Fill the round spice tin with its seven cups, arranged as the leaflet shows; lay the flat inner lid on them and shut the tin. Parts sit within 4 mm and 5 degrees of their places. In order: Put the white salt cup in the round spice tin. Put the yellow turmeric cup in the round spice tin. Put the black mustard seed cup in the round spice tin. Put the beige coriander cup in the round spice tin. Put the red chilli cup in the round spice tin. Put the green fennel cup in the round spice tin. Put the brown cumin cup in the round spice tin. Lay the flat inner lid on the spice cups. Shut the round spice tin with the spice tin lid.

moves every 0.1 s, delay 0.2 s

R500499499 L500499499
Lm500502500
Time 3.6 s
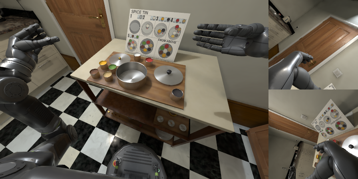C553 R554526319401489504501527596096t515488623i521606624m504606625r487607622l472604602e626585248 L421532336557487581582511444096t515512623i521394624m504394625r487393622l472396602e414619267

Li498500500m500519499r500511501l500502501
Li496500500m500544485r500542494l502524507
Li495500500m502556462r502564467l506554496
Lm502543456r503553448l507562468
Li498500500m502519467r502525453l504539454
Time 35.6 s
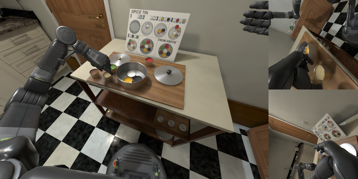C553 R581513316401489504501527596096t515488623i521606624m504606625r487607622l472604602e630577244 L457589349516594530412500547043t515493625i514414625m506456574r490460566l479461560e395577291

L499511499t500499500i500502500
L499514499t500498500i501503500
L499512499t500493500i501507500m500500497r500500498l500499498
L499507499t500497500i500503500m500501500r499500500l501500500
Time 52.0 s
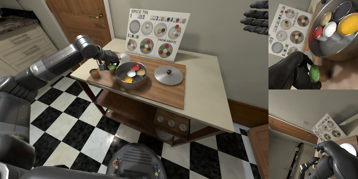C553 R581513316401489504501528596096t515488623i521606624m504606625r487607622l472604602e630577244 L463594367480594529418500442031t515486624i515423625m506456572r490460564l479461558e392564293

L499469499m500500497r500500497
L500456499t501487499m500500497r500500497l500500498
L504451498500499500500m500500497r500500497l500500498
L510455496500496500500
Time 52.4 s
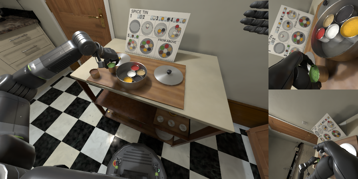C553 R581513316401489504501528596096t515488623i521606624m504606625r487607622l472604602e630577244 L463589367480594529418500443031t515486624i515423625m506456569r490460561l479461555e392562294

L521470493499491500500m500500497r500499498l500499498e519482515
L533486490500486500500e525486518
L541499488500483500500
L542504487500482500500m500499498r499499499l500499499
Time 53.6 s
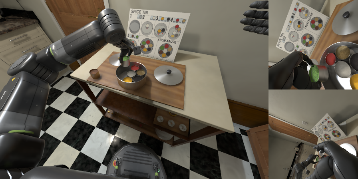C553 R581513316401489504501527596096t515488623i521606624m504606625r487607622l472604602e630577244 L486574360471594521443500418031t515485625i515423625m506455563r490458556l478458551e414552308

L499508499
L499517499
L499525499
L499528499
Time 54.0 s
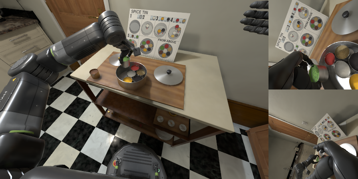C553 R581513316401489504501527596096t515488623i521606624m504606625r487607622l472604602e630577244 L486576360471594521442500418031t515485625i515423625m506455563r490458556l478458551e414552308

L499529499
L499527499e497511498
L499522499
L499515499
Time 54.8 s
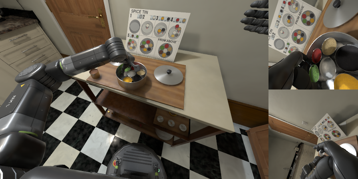C553 R581513316401489504501527596096t515488623i521606624m504606625r487607622l472604602e630577244 L486593360471594521442500418031t515485625i515423625m506455563r490458556l478458551e412561306

hold
Lt501491499i501509499r500499500
L499500499t500497500i500503500
Lt500501500i500499500r500501500
Lt500501500i500499500r500501500
Lt500502500i500498500
Lt500502500i500498500
Lt500503500i500497500
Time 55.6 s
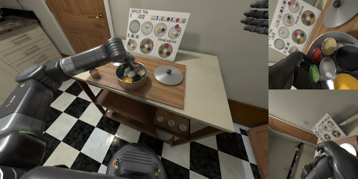C553 R581513316401489504501528596096t515488623i521606624m504606625r487607622l472604602e630577244 L486593360471594521442500418034t515487625i515421625m506455563r490458556l478458551e412561306

L499493499t500502500m500500502r500500501l500501501
L499483499t500501500m500501506r500502503
L499470499m500500506r500501506l500501504
L499461499t500499500m500500506r500501504l501503505
L490462499499498499500t500503500i500496500m500500505r500500503l501501506
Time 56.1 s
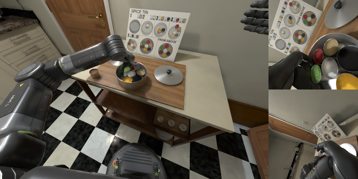C553 R581513316401489504501527596096t515488623i521606624m504606625r487607622l472604602e630577244 L486588360472594521442501418038t515490625i515418625m506456568r490460559l478459552e412558307

L476470499498495496500m500501505r500500502
L459483498497492493500r500500502l500499503
L448495497496490491500r500500502l500500502e461501478
L444503496496488491500r500500502e458504473
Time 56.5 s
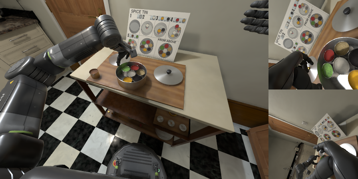C553 R581513316401489504501528596096t515488623i521606624m504606625r487607622l472604602e630577244 L478576360475595517447501415042t515492625i515415625m506457574r490460563l479460558e406554304

L443505496496488491500r500500502e459505470
L444508497495488491500r500500502e460507468
L444511497495488490500
L446516497495487490500
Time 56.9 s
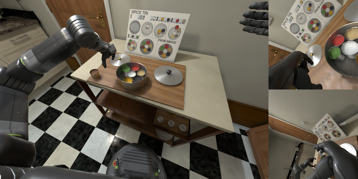C553 R581513316401489504501527596096t515488623i521606624m504606625r487607622l472604602e630577244 L457579358485598509461502408042t515493625i515414625m506457574r490460565l478461559e391556293

L449519497496488491500
L457519497497490492500
L469516498498492494500
L482510498499495496500
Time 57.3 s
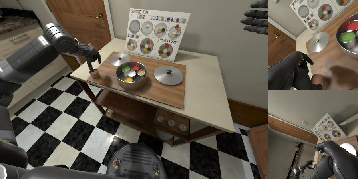C553 R581513316401489504501527596096t515488623i521606624m504606625r487607622l472604602e631577244 L438586357497600501477501403042t515493625i515414625m506457574r490460566l478461559e379559279

L493504499499498499500
hold
hold
L500499499
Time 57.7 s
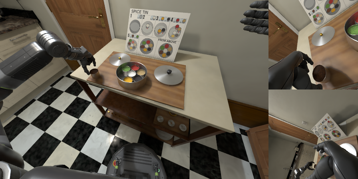C553 R581513316401489504501528596096t515488623i521606624m504606625r487607622l472604602e631577244 L434589357500600500481500402042t515493625i515414625m506457574r490460566l478461559e377559276

L500500499
L500505499
L500511498t500499500i500502500
L500513498t500498500i500504500
L500511499t501493500i501508500m500500498r500500498l501500498
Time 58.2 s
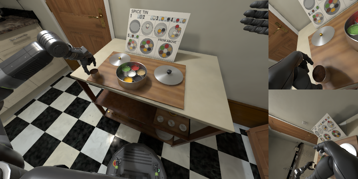C553 R581513316401489504501527596096t515488623i521606624m504606625r487607622l472604602e630577244 L434589357500600500481500402042t515493625i515414625m506457574r490460566l478461559e377560276

L500507499t500497500i500504500m500499500r499500500l501500500
L500503499t500497500i500505500r500500501
Lt500497500i500505500m500500501r500500501l500500501
hold
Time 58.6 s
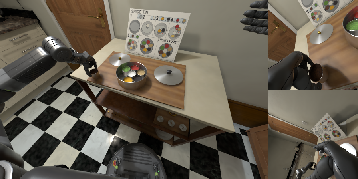C553 R581513316401489504501528596096t515488623i521606624m504606625r487607622l472604602e630577244 L434594356500600500481500402035t515488625i515421625m506456573r490460565l479461559e377561275

Lt500501500i501500500
Lt500497500i500504500
Lt501492499i501508499m500500497r500500498l500500498
Lt501488499i501512499r500500497
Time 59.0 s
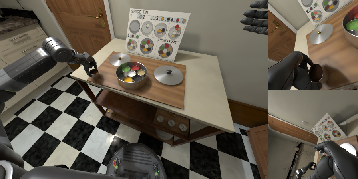C553 R581513316401489504501528596096t515488623i521606624m504606625r487607622l472604602e630577244 L434594356500600500481500402034t515488625i515422625m506456574r490460566l479461559e377561275

Lm500500497l501500497
Lt500488498i501513498m500500497r500500497
Lm500500497r500500497l501499498
L499493499t500487499m500500497l500500498
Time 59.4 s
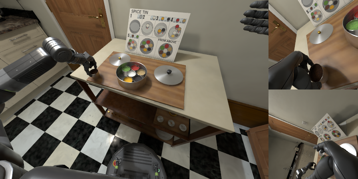C553 R581513316401489504501528596096t515488623i521606624m504606625r487607622l472604602e630577244 L434594356500600500481500402031t515487625i515424626m506456571r490460563l479461557e377561275

L499482499m500500497r500500497l500500498
L500466500
L500452499m500500497r500499497l500499498e504485508
L508448497500498500500
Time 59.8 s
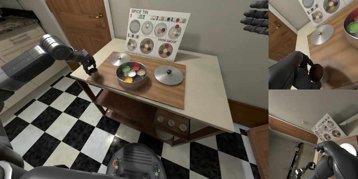C553 R581513316401489504501528596096t515488623i521606624m504606625r487607622l472604602e630577244 L434590356500600500481500402031t515486625i515425625m506456567r490460560l479460554e377560275

L522457494500495500500t501488498m500500497r500499498l500499498
L539473491500492500500
L550489489500489500500m500499498r500499499l500499498
L556499487500487500500
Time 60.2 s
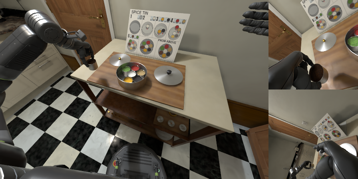C553 R581513316401489504501527596096t515488623i521606624m504606625r487607622l472604602e631577245 L439574356500600500485500401031t515486625i515425625m506456564r490459558l479459552e380556281

L557503487500486500500e538496536
L557502487500487500500r499499499e542494535
L555503487500487500500e546493533
L548502488500489500500e541488526
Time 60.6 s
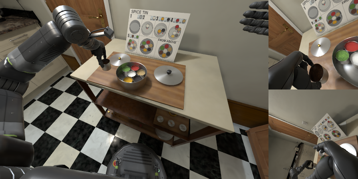C553 R581513316401489504501528596096t515488623i521606624m504606625r487607622l472604602e630577244 L461573351500600500503500400031t515486624i515425625m506455563r490458557l478458551e392554294

L535502491500492500500e530483517
L520500495500495500500e518484509
L508500497
hold
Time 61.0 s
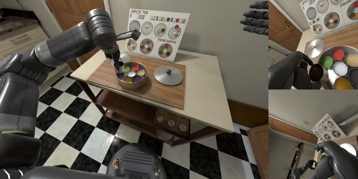C553 R581513316401489504501528596096t515488623i521606624m504606625r487607622l472604602e630577244 L478574347500600500516500401031t515486624i515425625m506455563r490458556l478458551e407550305

hold
hold
L499507500
L498517500
